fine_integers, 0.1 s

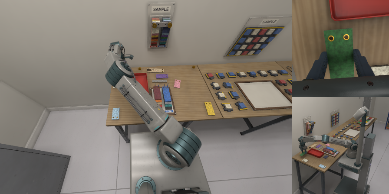R 685 261 61, 0 -10 -100, -100 1 0, 47. Base. Head -5 56. Camera -5 145 695, 56 -5 -83, -9 -100 0
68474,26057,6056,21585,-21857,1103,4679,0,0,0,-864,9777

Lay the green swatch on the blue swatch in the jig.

66285,22933,11040,23467,-20123,1019,3700,-10,1,4,-864,9777
